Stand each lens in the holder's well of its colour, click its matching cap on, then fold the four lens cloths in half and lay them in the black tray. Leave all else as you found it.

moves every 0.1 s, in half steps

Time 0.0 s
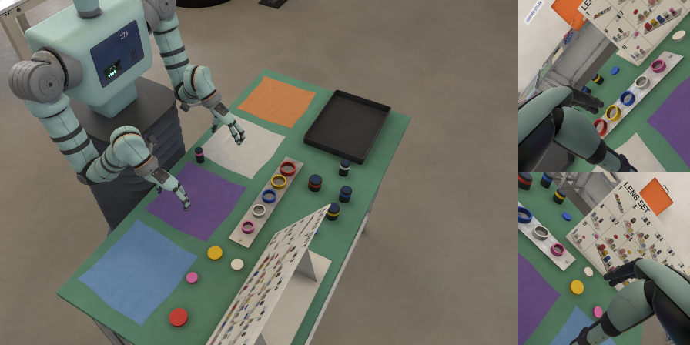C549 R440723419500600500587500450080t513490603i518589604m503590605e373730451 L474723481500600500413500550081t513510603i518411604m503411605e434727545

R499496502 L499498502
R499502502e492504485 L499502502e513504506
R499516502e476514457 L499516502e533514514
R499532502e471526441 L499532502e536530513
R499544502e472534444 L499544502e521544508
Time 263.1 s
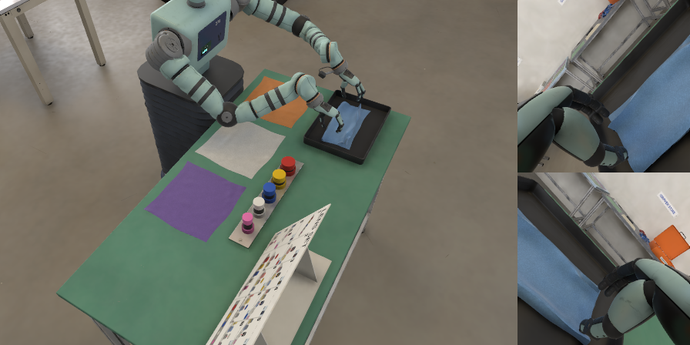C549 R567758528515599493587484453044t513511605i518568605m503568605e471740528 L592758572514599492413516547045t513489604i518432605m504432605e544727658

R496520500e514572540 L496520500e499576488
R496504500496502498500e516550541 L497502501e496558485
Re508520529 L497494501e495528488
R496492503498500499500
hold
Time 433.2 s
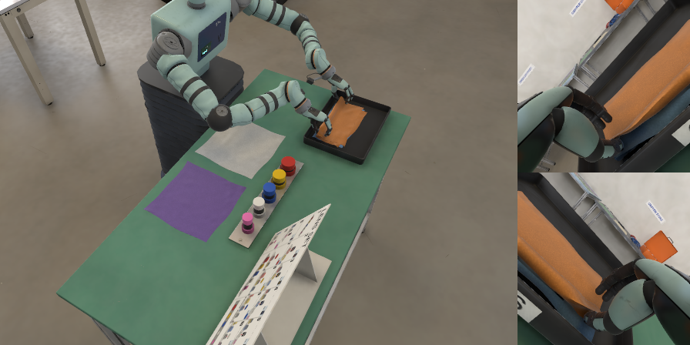C549 R560763529523597488585474453025t513520604i518559605m503559605e466724504 L585763574523597488415526546025t513480604i518442605m503442606e543730665

R497492501 L495492502
R496490500t500498500i500501500m500501500 L496488503t500502500i500498500m500498500
R495486502t500499500 L496486503
R495484502t500498500i500501500m500502500 L495486502t500502500i500498500
R496484500i500501500 L495484502501500503500
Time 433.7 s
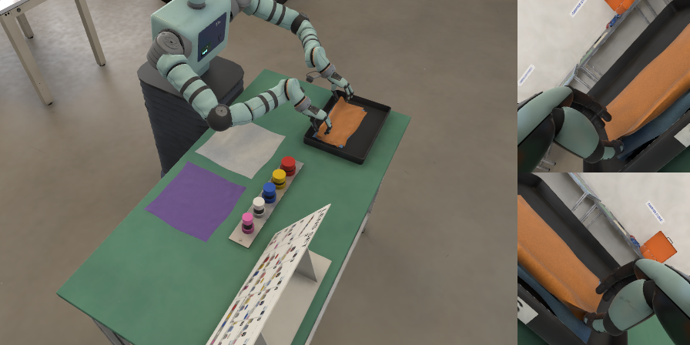C549 R559761529523597488585474453028t513519604i518560605m503560605e466723504 L584761574523597488415526546029t512481604i518440605m503440606e543729665

R496482500502500501500t500497500i500502500m500502500 L497482501t500502500i500498500m500498499
R496480503503500504500t500498500i500502500 L497480501503500504500
R496478503504500506500t500497500i500503500m500503500 L495476502505500504500t500503500i500498500m500497500
R495474502505500509500 L495474502504500506500i500498500e511478492
R496472500505500509500t500497500i500502500m500503500 L497474501505500509500t500503500i500497500m500497500
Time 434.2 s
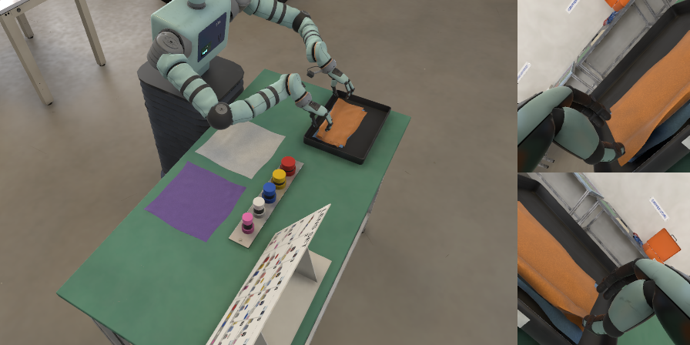C549 R558756529518598490586479453034t512516604i518563605m503563605e467720503 L583756575519598490414521547034t512484604i518437605m503437605e545726665

R497474501505500509500i500502500 L497474501505500509500
R497478501504500506500t500498500i500502500m500502500 L496476500505500509500t501503500i500498500m500498500
R496484503503500504500 L496482500
R497488501503500504500 L497490501503500504500
hold
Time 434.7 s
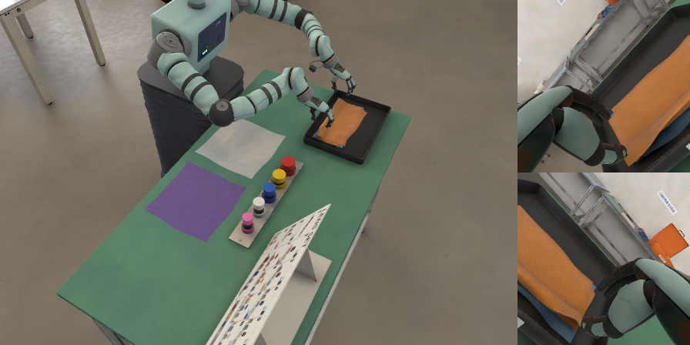C549 R558752530513599494587486452039t512514604i518565605m503566605e469717503 L583752575512599493413514547040t513487604i518435605m503435605e547722663

hold
L497496501
hold
R497494501 L497494501
R497482501498500499500e497504510 L497482501e492502494
R496464500e492508525 L497462501499500497500e480498490
R496450500e489504537 L496450500e475488488
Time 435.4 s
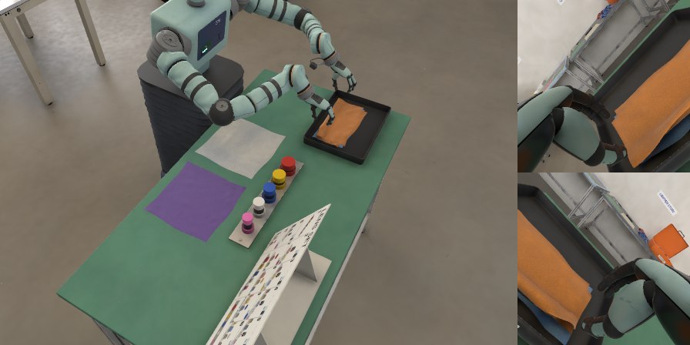C549 R558748529513599493587486452039t512514604i518565605m503566605e468717505 L583748575512599493413514547040t513487604i518435605m503435605e545722662

R495450502e491502542 L495450502e474484485
R495460502e492504545 L497458501e472488484
R498474499e492508547 L500474500e470492483
R501490498500500500500e495522547 L500490500502500501500e475508483
R500502500e499524530 L498500499e486516489
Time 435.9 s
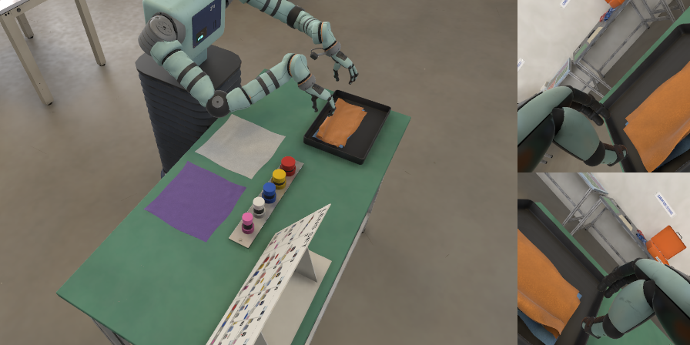C549 R558739529512599494587486452039t512514604i518565605m503566605e465720517 L583739575512599493413514548040t513487604i518435605m503435605e538719659

Re501514512 L498502499500500500500
hold
hold
R499498502500500500500 L498498499
R503504499 L503504499t500499500
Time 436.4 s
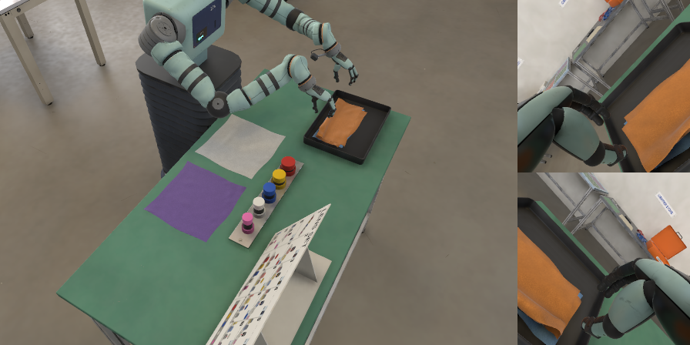C549 R558740529512599493587486452039t512514604i518565605m503566605e465721519 L583740575512599494413514548040t513487604i518435605m503435605e537720658

R512516495501498503500 L509516495501498503500
R518524491502498505500m500499500 L513526491502498505500
R522528491504498506500 L516528490504498506500
R522530491505498504500t501501500 L516530490504498506500
R520532490503498504500i500499500 L516530490503498504500i500501500m500501500
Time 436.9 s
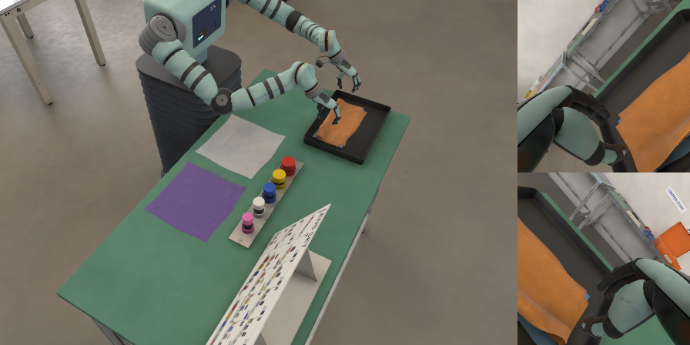C549 R564747527507600496588492454039t512514604i518565605m503565605e468719521 L587748573507600496412508546039t513486604i518435605m503435605e537721654

R520530492503498504500 L517530493503498504500i500500501m501500500
R520530492503498504500t500505500i500497500m500498500 L517530493502498505500t500495500i500503500m500502500
R522530491502496505500t500501500i500499500m500499500 L518530491502496505500t500499500i500501500m500501500
R522530491502496505500 L516530490503496504500t500496500i500503500m500502500
R520528492503498504500 L515530492503498504500t499501500i500499500m500501500
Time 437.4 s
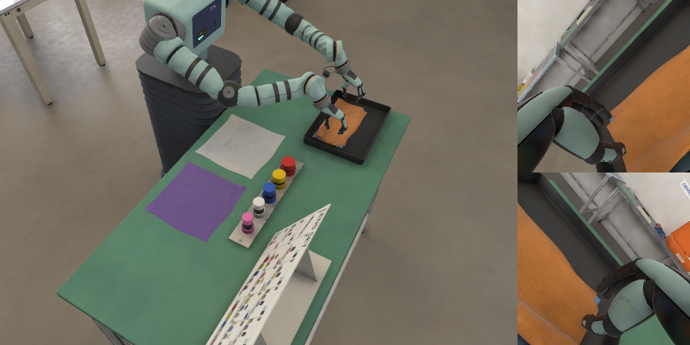C549 R570757525502600498590498456035t513516604i518563605m503564605e474715526 L593757570502600499410502544035t513484604i518437605m503436605e536720648

R513524495504500502500 L510522494m500499500
R508518497502500501500 L504516495502500501500i500499500m500499500
R502510501 L501512498t500501500
R497506501 L498508499
R495508502 L496506500
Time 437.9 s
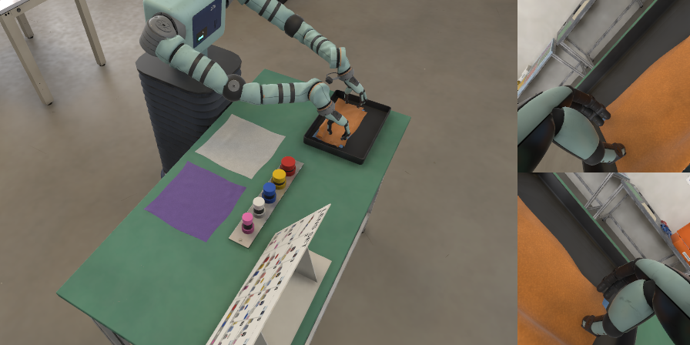C549 R573762524500600500590500456036t513515604i518564605m503564605e477713530 L595763569500600500410500544036t512485604i518436606m503436605e536720644

R496508503 L496506498
R496506503 L496506498
R497506501 L496506500
R497506501 L496506500
R496504503 L498506499
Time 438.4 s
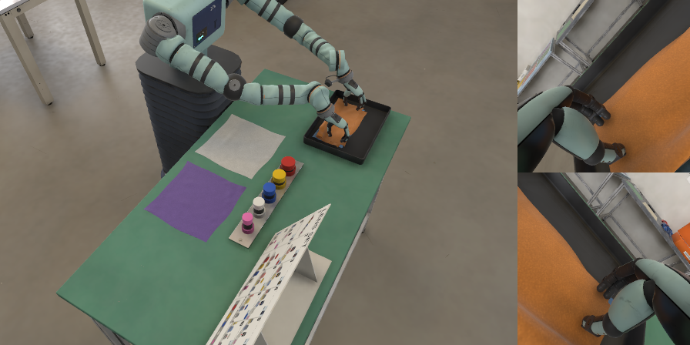C549 R573766525501600500590500456036t513515604i518564605m503564605e478713532 L594766569500600500410500544037t513485604i518436606m503436605e535721644

R495502502 L498504499
R495500502 L496500500
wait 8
R496498500 L497498501
hold
R495498502 L497498501
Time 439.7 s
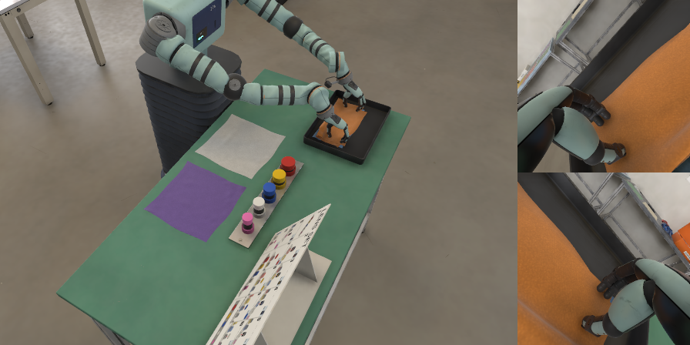C549 R573767525501600500590499456036t513515604i518564605m503564605e478713532 L594767569501600500410500544037t513485604i518436606m503436605e535721643

L498498499
R493498501500502500500m501500500 L499498497500502500500
R489498499500504500500 L498498495499504502500m500501500
R487498498500506500500 L499498493500506500500
R487498498500508500500 L499498493500506500500
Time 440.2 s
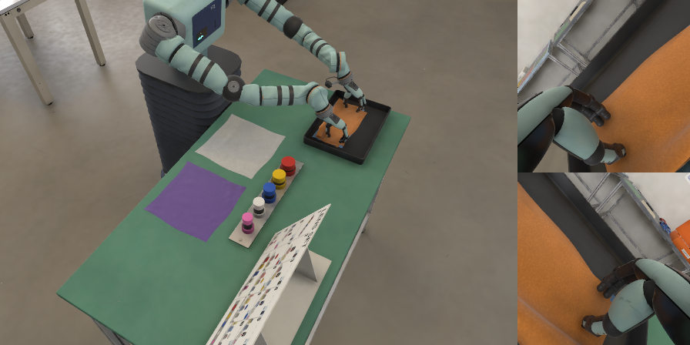C549 R572767525501600500589499454036t513515604i518564605m504564605e476715531 L595767568500600500411500546036t513485604i518436605m503437605e535720642

R488498497500508500500 L499498493500508500500
R488498497500506500500m499499500 L499498493500508500500m500499500
R487498498502506501500 L499498493500506500500
R487498498502508501500t500499500 L500498491500506500500
R489498499500508500500 L498498490500506500500m500499501
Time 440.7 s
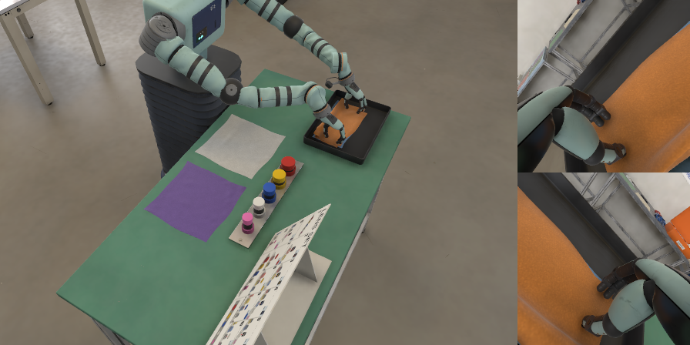C549 R570767524501600500585499448036t513515604i518564605m503564605e475717530 L595767566500600500415500552036t513485604i518437605m503437605e535719641

R491498500i499500500 L498498495500506500500m500499501
R494498499500502500500
R494498499 L498498499
Ri500499500 Li500499499m500498500
hold
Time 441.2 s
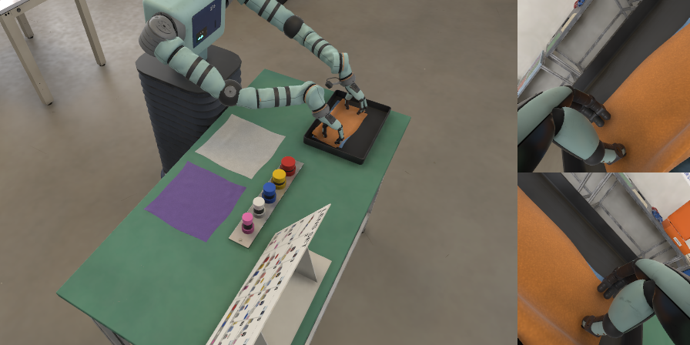C549 R569767524501600500584499446036t513515604i517564605m503564605e474718529 L595767565500600500416500554036t513485604i518437605m503437605e535719640

hold
R498496499 L497494501i500499500m500498501
R498492499 L497492501i500500501m500498501
R496486500m500501500 L499486502
R496480500 L499480502
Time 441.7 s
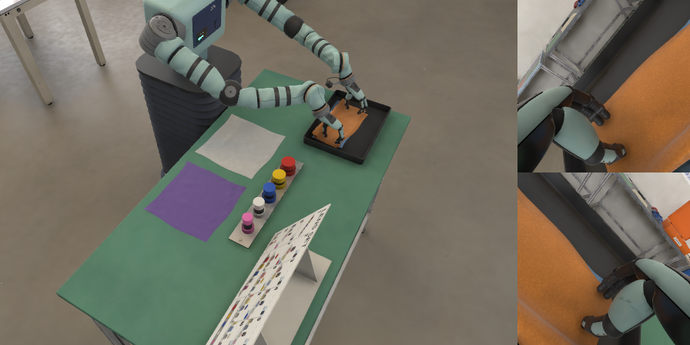C549 R569766524501600500584499446036t513515604i517563605m503563605e474718529 L595766565500600500416500554037t513485604i518436605m503435606e535719640

R496476500i500501500 L496476503m500501500
R496474500 L495474502
R493472501 L493470501
R488468503t500498500i500502500m500502500e498492486 L489468504t500502500i500498500m500499500
R480464504e492498480 L481464506
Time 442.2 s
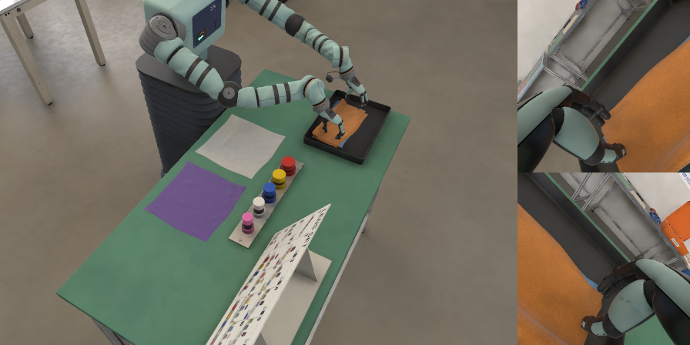C549 R568759524501600500584499446037t513514604i517564605m503564605e473717526 L594759565500600500416500554037t513485604i518436605m503436606e537717642

R472458502500498500500t500497500i500503500m500503500 L471458508500498500500i500498500m500498500
R467456504t500497500i500503500m500503500 L465456508t500503500i500497500m500497499
R464454505499496502500 L463454508500498500500i500498500e506496516
R464454505t500496500i500504500m500503500 L460452509500496500500t500505500i500496500m500496500e506494514
R464454505502498501500t500498500i500502500m500502500 L460454509t500502500i500498500m500498500
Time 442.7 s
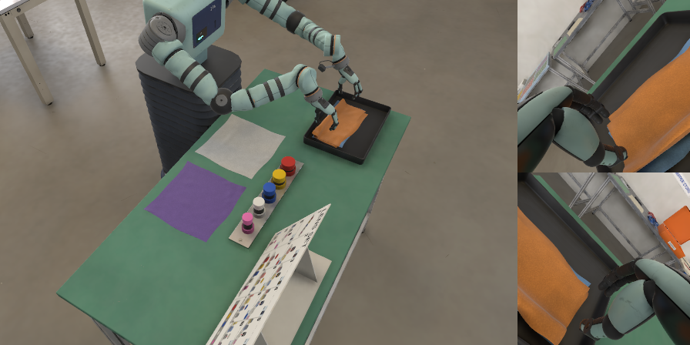C549 R559748525501600499585499448045t513511604i517568605m503568605e467720520 L586748567501600499415501552044t512489604i518432605m503432605e538718648

R467458504502498501500t500496500i500504500m500504500 L464458509501498503500t500504500i500496500m500496500
R471464504t500498500i500502500m500502500 L470464507501498503500t500502500i500498500m500498500
R479472503499498502500t500497500i500503500m500503500 L477472507t500503500i500497500m500497500
R486482502 L485482504500498500500
R493490501 L492490503
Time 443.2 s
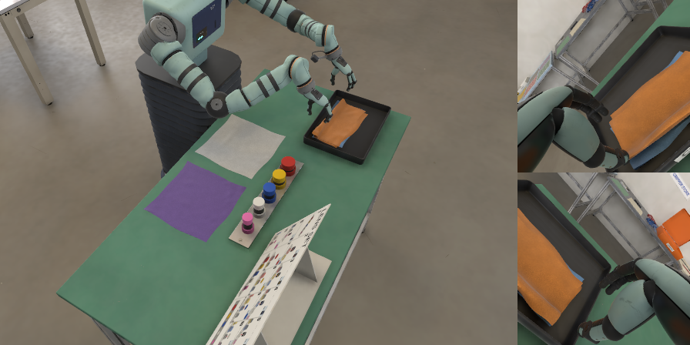C549 R553740525501600500586499449052t512507604i517572605m503572605e465721517 L579740569500600499414501551052t512493604i518428605m503428605e538717650

hold
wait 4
R499498502
hold
hold
hold
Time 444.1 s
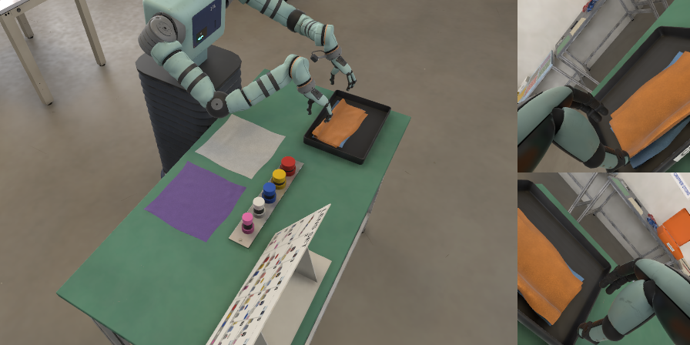C549 R553740525500600500586500449053t512506604i517572605m503573605e465721517 L579740569500600499414500550053t512493604i518428605m503428605e538717650

B499498500
B495490500
B489480501
R489494495 B484470501
B479461501
